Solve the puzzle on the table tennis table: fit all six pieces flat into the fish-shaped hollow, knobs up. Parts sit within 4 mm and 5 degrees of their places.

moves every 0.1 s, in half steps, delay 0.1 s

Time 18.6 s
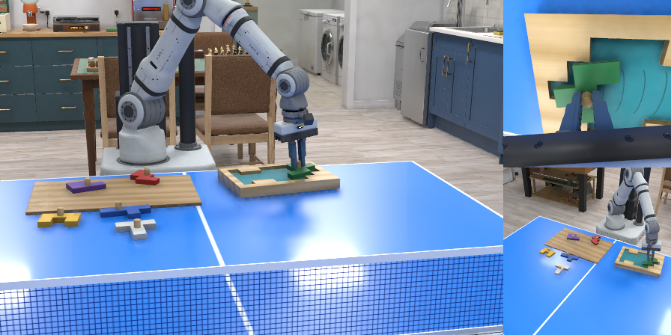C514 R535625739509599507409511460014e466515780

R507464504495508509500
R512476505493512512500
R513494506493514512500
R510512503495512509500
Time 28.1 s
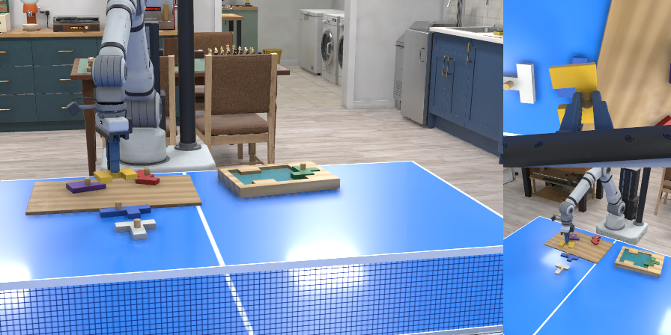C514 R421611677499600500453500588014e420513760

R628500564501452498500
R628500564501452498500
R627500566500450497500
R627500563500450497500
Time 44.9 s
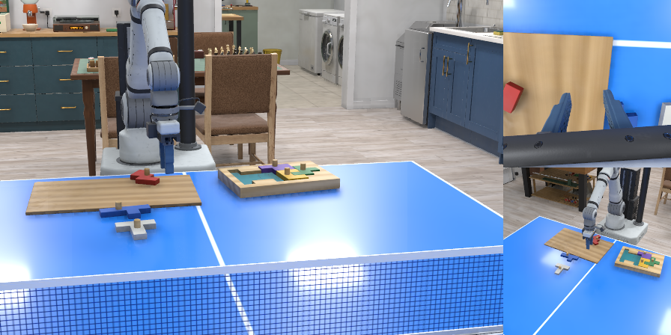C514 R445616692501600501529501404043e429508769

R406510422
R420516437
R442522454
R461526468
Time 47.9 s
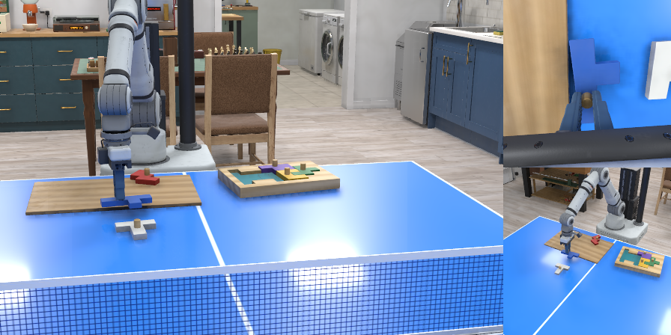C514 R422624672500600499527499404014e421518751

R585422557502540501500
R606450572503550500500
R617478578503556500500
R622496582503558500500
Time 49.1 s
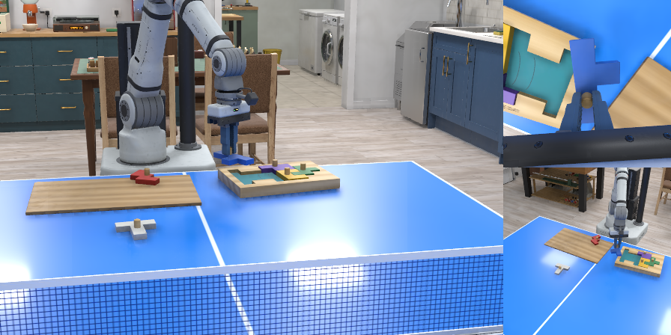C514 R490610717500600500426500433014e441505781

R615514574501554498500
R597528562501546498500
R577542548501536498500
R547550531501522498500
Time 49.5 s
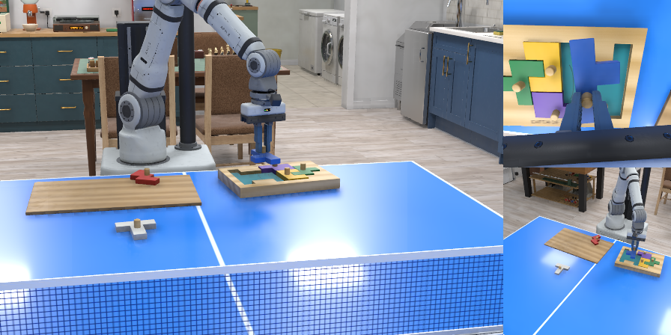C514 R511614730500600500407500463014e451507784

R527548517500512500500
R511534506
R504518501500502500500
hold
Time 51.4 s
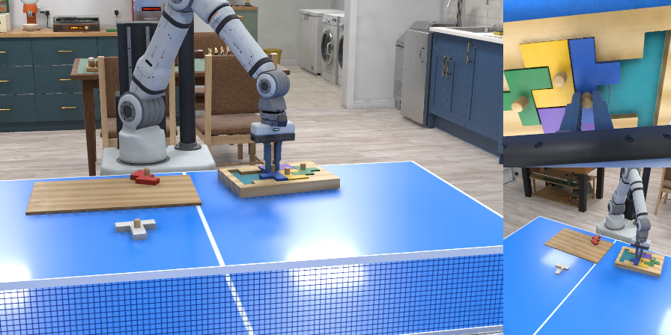C514 R516628734501600500405501470014e459511780

hold
R500502500
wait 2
R500500500500500500515
R500500500500500500513
hold
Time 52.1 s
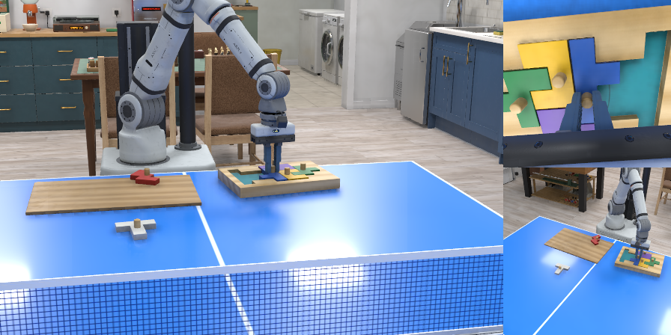C514 R516628734500600500405500470014e460512780

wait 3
R500500500
hold
hold
R497488500
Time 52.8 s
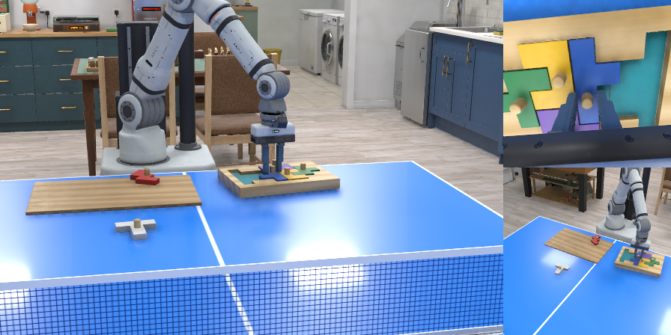C514 R516628734500600500405500470027e460512780

R494474501500498500516
R476456501500492500500
R453448503500486500500
R424454505500476500500
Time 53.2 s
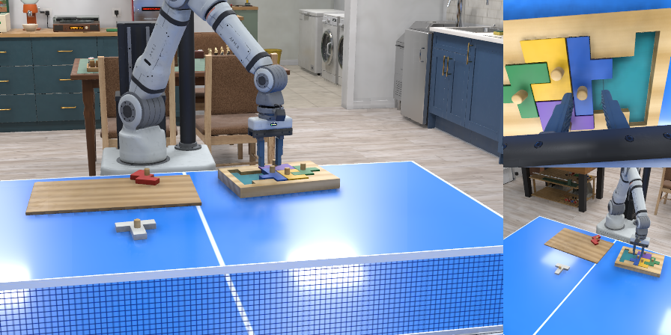C514 R513622734500600500406500467042e457510782

R404470506500470500500
R391486506500466500500
R388494506500466500500
R387500508502464501500
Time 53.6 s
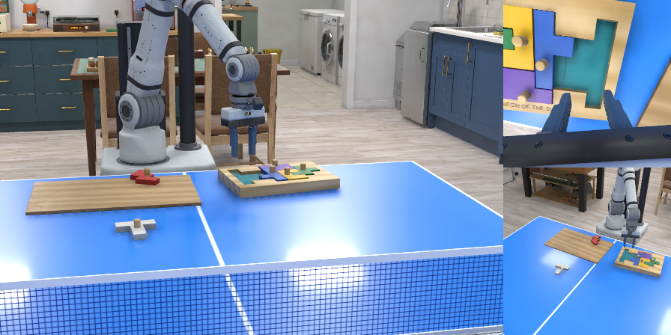C514 R494617735501600500415501448043e443503789

R388500506502464501500
R387500505500464500500
R387500505499466502500
R388500506499466502500
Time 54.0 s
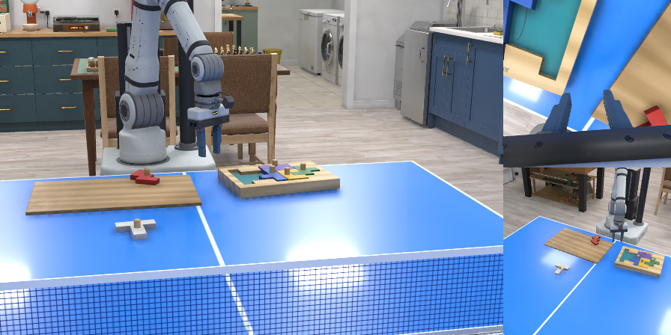C514 R471617736502600500430501428043e431500796

R388500506500464503500
R388502506500464503500
R391504506500466503500
R401508504499470502500
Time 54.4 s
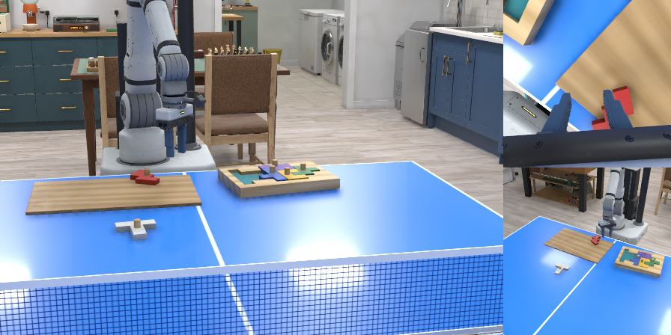C514 R448617738501600500450501413043e424498804

R415512503500474500500
R438518500499480502500
R457520501500486503500
R476518501
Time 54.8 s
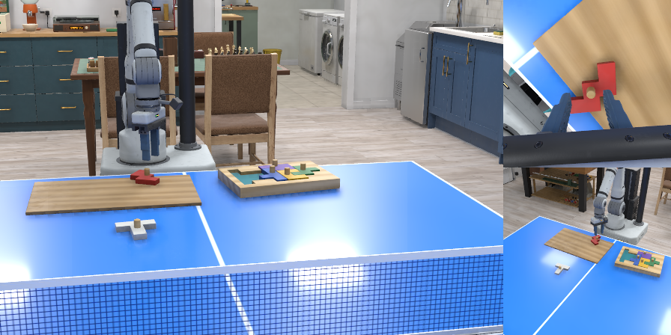C514 R433620739501600500465500406043e421498807

R490512500
hold
hold
hold
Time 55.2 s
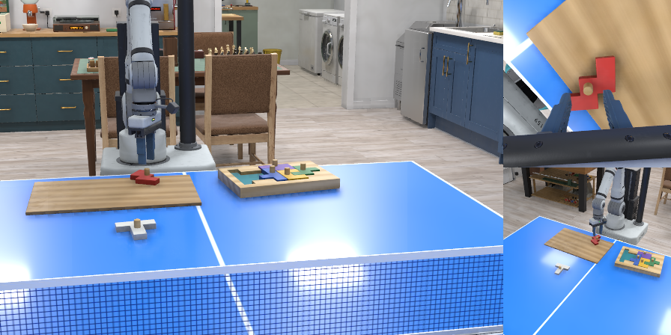C514 R431622739500600500467500406043e421498805

R498506499500498500500
R500512497
R500524497
R500532497
R500532500
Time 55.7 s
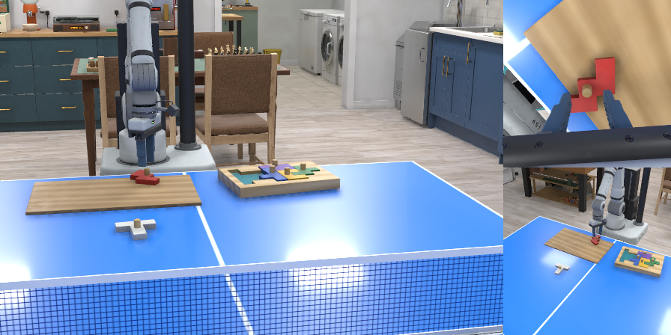C514 R431624738500600500468500405043e422499802

R500526500498500499484
R500518500
R500512500
R500506500
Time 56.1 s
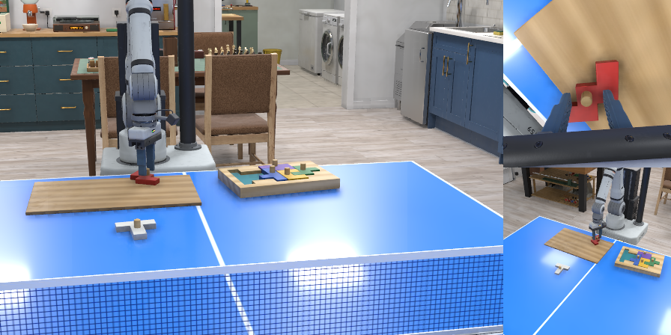C514 R431630738501600500468500405038e422499797

hold
hold
R500500500500500500474
hold
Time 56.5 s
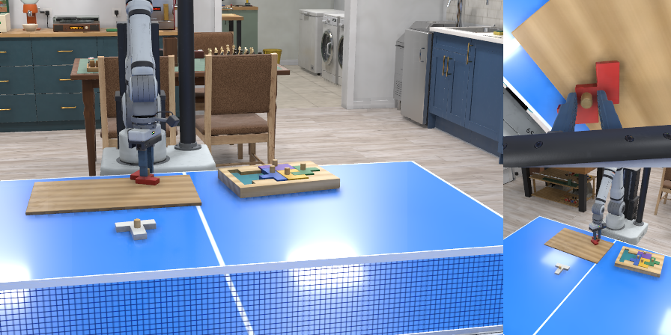C514 R431631738501600500468500405027e423499796

hold
hold
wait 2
R500488500
R503472500
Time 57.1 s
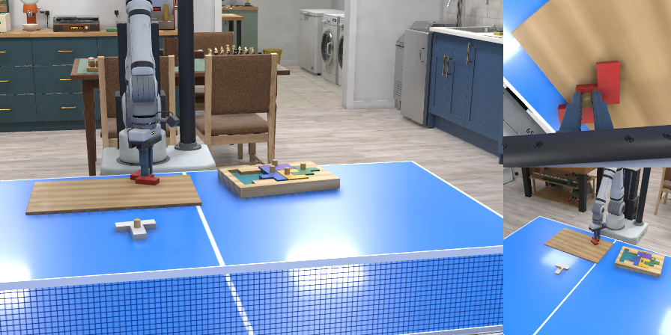C514 R431631738501600500468500405014e423499796

R510448498500504500500
R522430495500508500500
R549424488502518501500
R574432486502526501500
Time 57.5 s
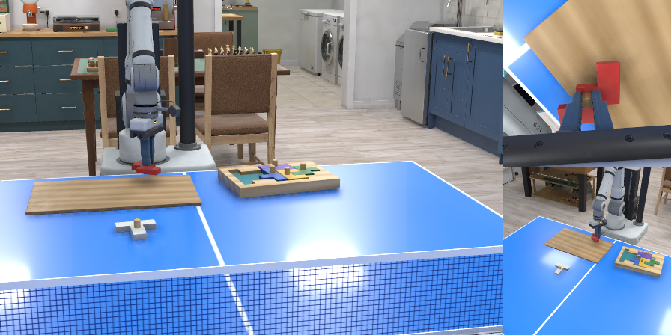C514 R433621738500600500465500406014e422498804

R595454480500534500500
R603474479501538498500
R607490477501540498500
R610498477501540498500
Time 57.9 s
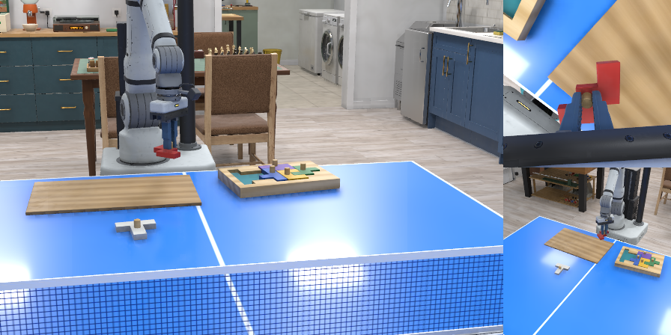C514 R450611734500600500446499416014e423498805

R610502477501540498500
R610502477501540498500
R610502477500540497500
R610504477498540499500
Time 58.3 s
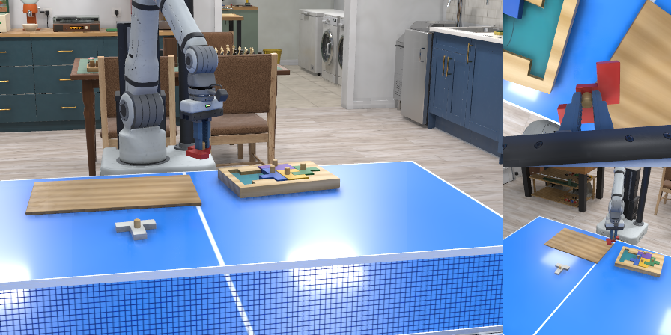C514 R472611729500600501425500434014e431500795

R609510478498538499500
R604520477501538498500
R589534480501532498500
R570546485501526498500
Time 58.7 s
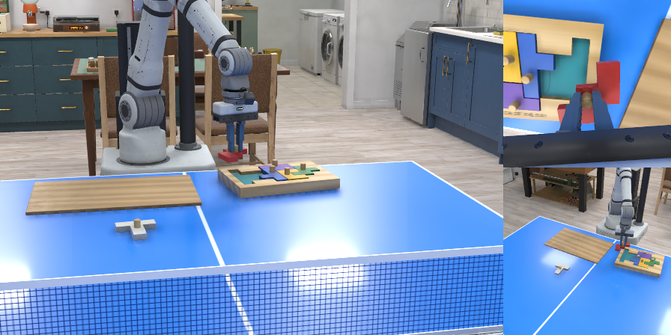C514 R494612725500600500410500457014e443504785

R545550490498516499500
R522544495498510499500
R508530499
R503516500
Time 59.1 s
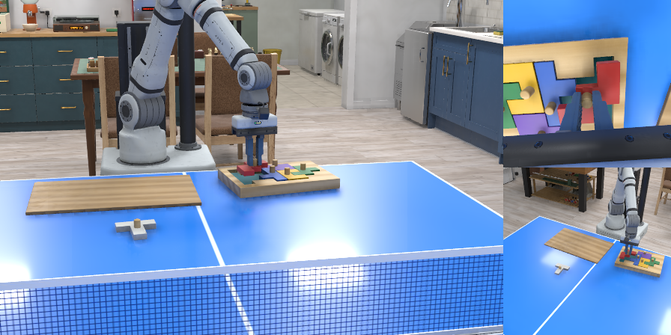C514 R504621722500600500405500469014e452509778

hold
hold
hold
R500502500
R499504502
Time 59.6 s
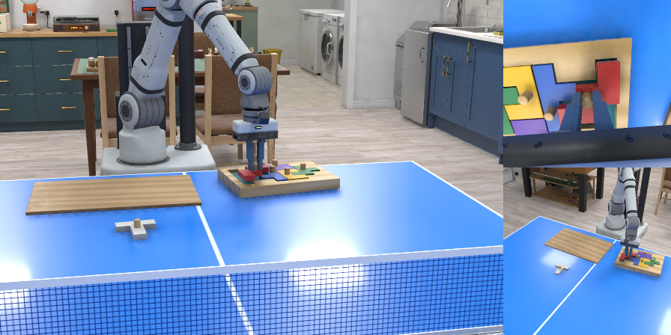C514 R504623722501600500405501470014e452510777

R499506502
R499508502
R500510500
R500512500
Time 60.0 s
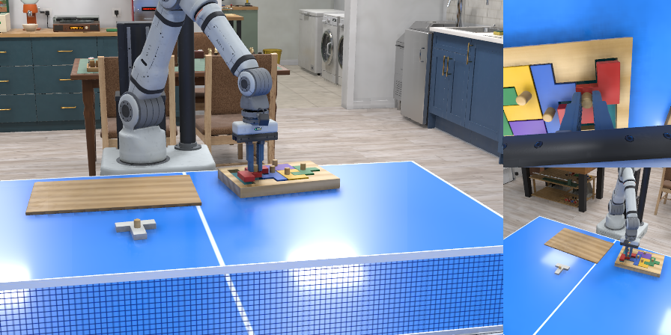C514 R504624722501600500405501470014e453510777

R500510500
R501510498
R501510498
R501510498
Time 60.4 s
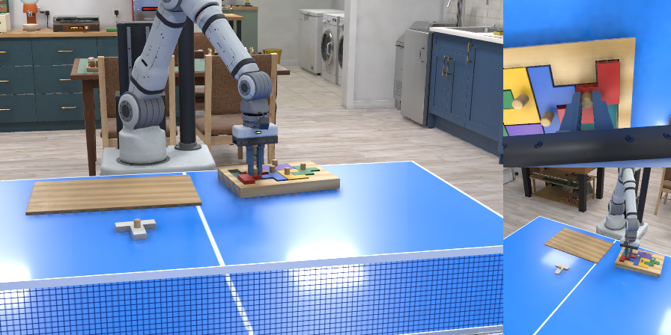C514 R504627722501600500405501470014e454511776

R500508500
hold
hold
R500502500502500501514
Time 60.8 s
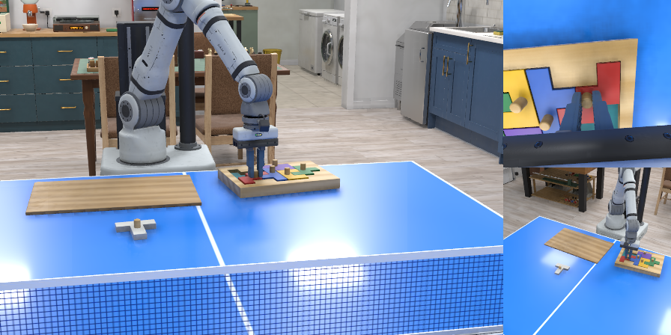C514 R504628722501600499405500470014e454511775

R500502500502500501513
hold
hold
hold
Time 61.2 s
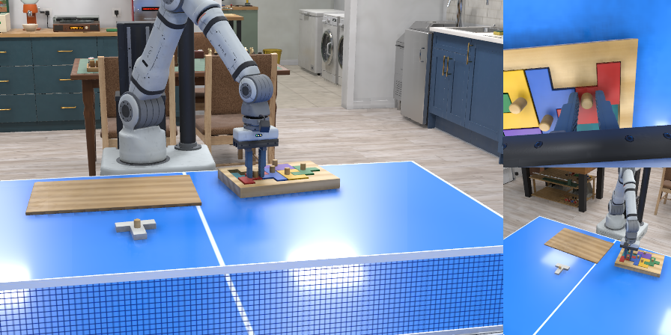C514 R504628722500600500405500470026e455511775

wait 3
R498486499
R494470495500500500516
R478450474
R458442450500502500500
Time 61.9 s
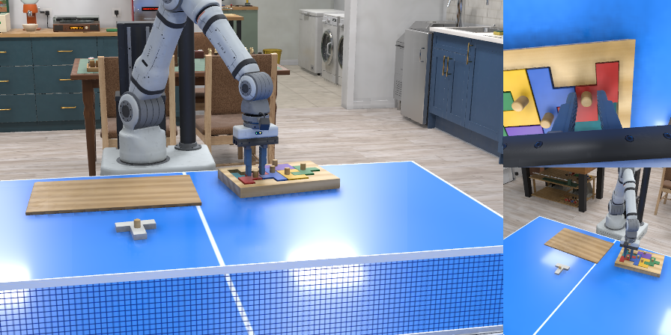C514 R504626722500600500405500470027e453511776

R436454421
R418476401500502500500
R410492389500502500500
R407498387
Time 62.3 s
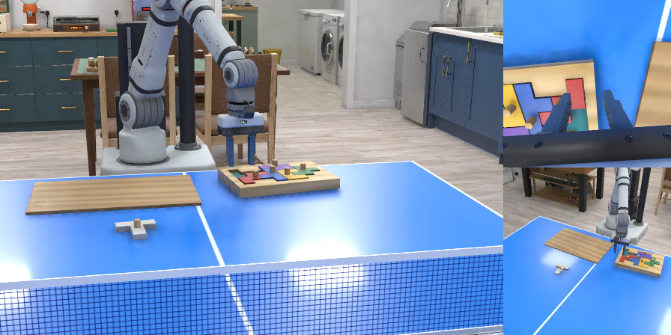C514 R492617707500600500404500471043e447510773

R408500388
R408502388499502502500
R408502388
R407500387499502502500
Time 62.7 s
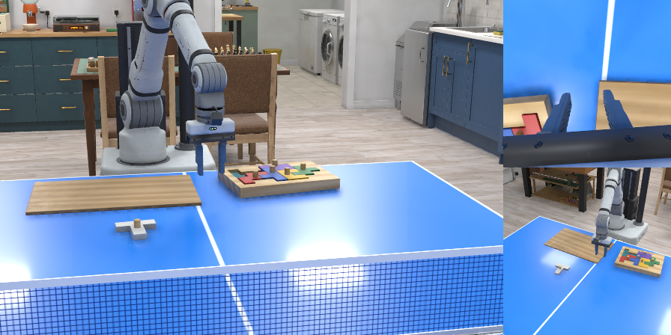C514 R473617685501600501404501472043e442515761

R407500387
R408502388500502500500
R411504391
R415506396497502500500
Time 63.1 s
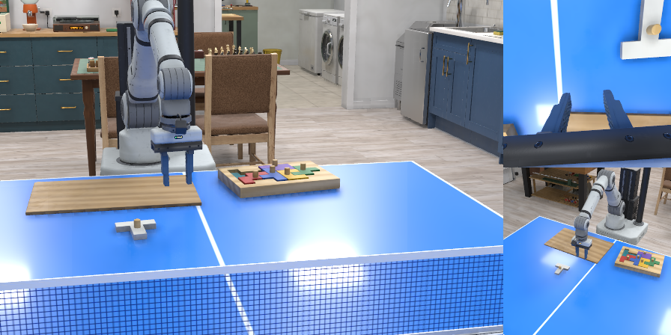C514 R454617662500600501404501473043e435524746

R427512409497502500500
R440518425
R458528447499502502500
R473532467
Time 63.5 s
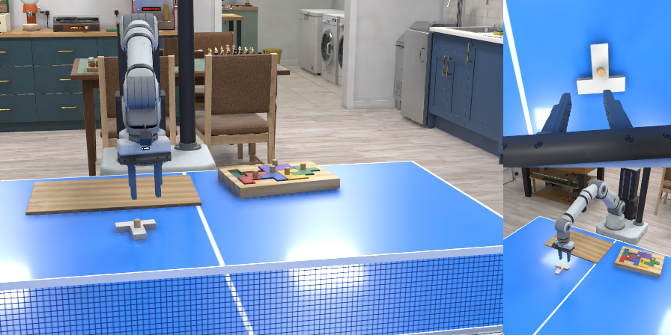C514 R439619643501600501403501474043e429537733

R487524484
R495514493
hold
hold
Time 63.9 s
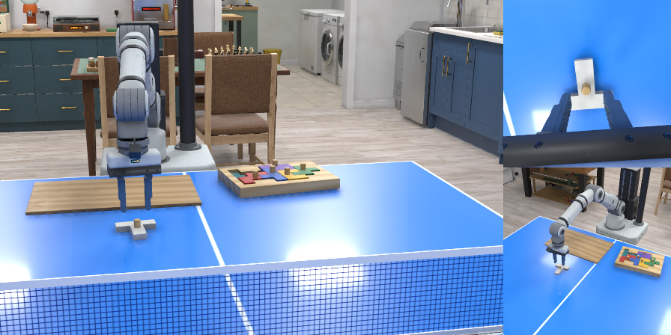C514 R435624639500600500403500475043e428542729

hold
R502506501
R502512501
R503524503
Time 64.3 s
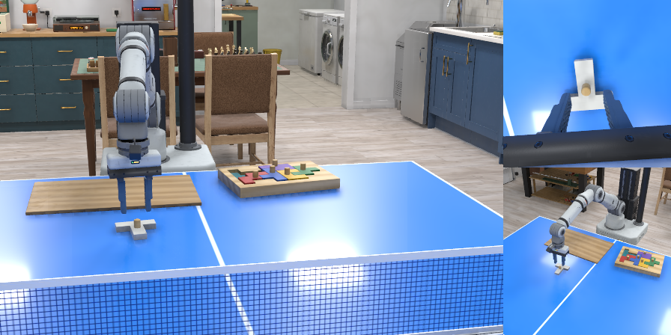C514 R435625639500600500403500475043e428542729

R502532501500498500500
R502534501
R499528502501500498484
R500518500
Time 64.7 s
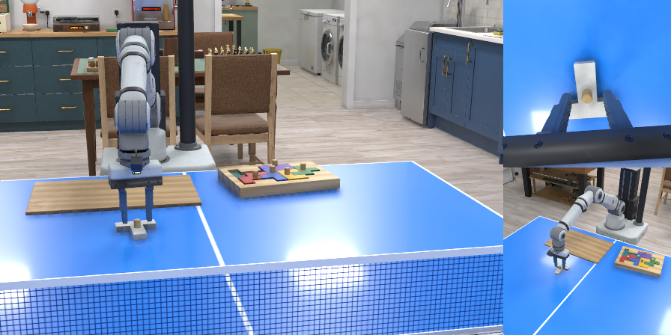C514 R435631639500600500403500474043e428544728

R500512500500500500500
hold
hold
hold
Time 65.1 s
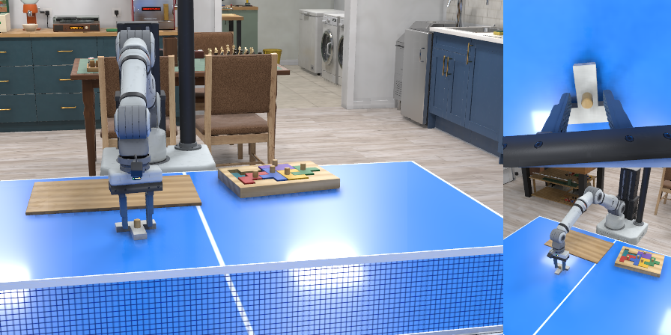C514 R435633639500600500403500474043e428545727

hold
R500500500500500500463
hold
hold
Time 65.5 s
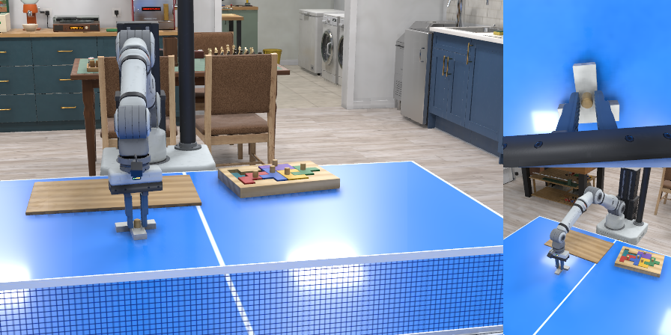C514 R435633639500600500403500474016e428545727

hold
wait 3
R499486502
R500470503
R505440509498496499500
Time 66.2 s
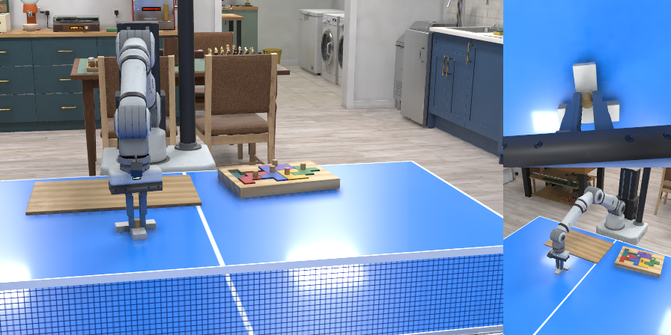C514 R435633639500600500403500474014e428545727

R515420520500490500500
R531410547500478500500
R548418573500466500500
R564442599500454500500
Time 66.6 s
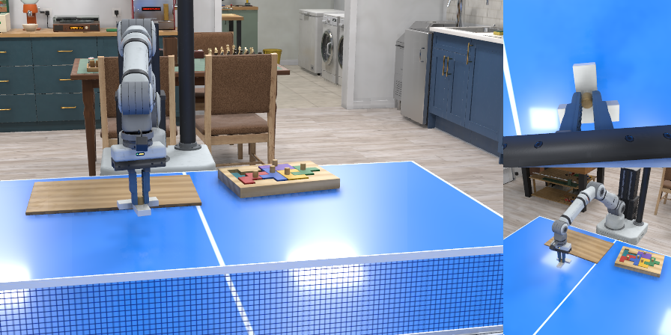C514 R438619643500600500406500467014e429536733

R570470610502448501500
R574492615503446500500
R575498616501446498500
R575498616501446498500
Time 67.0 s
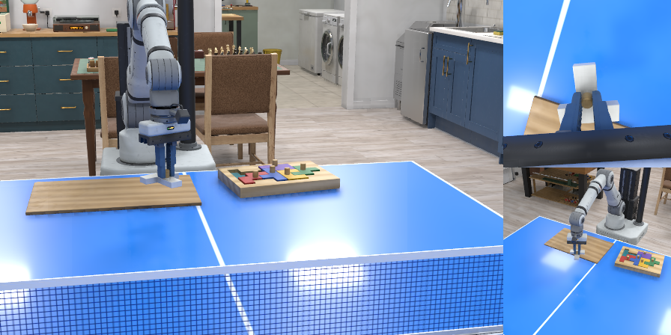C514 R452611664500600500422500437014e434520750

R575498616500446500500
R574500615502446501500
R575500616502446501500
R575498616501444498500
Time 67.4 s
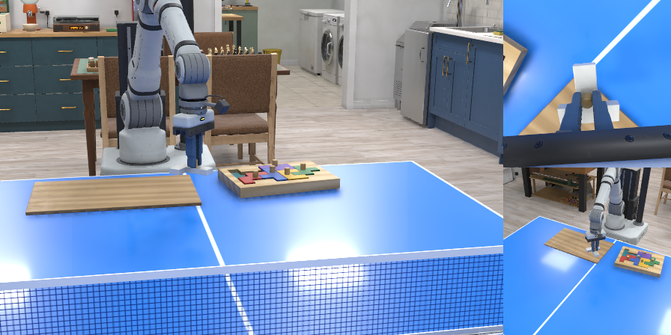C514 R468611688500600500452499412014e438511766

R575498616501444498500
R574498615501446498500
R575502614503446500500
R572508608503450500500
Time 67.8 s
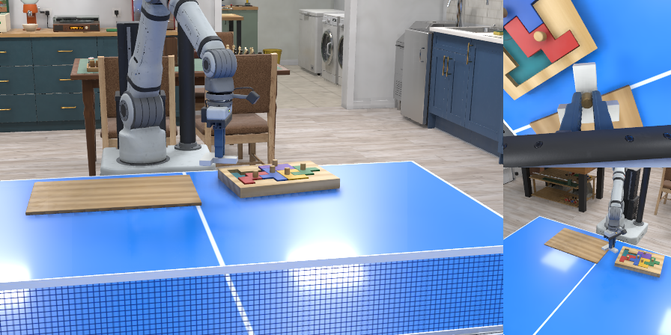C514 R483611711500600499489499401014e440505780

R566518599501454498500
R553532580501462498500
R541542560500470500500
R526546537500482500500
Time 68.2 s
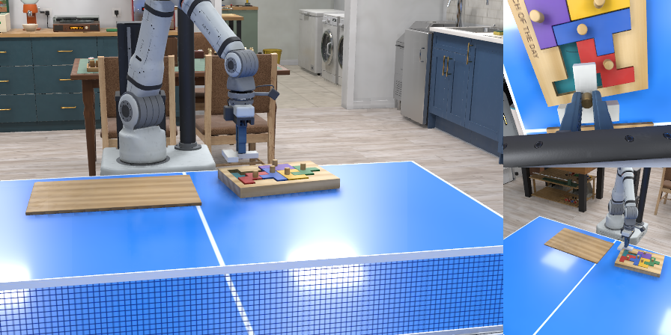C514 R496614731500600500521500402014e443504788

R513542519501490498500
R505530507
R502516501
hold
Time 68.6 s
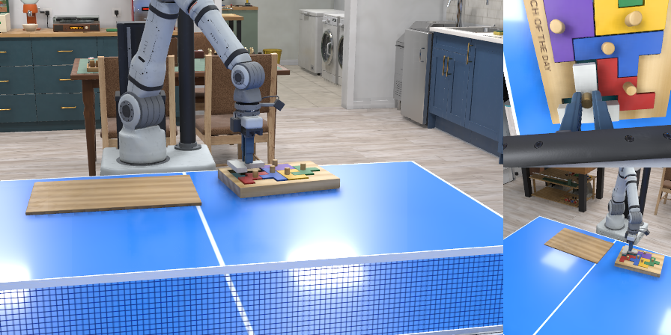C514 R500622737500600500530500405014e447505786

hold
hold
hold
R501502498499500502500
R501504496
